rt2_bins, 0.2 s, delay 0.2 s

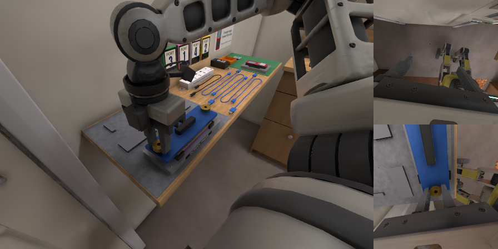R 307 -157 59, 0 0 -100, -97 -26 0, 28. L 230 290 222, 0 0 -100, 0 -100 0, 110. Base. Head -42 41. Camera 103 -57 303, 56 -50 -65, -67 -75 0

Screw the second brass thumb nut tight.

0 128 128 128 128 128 122 165 128 128 128 128 128 128 0 128 128 128 128 128
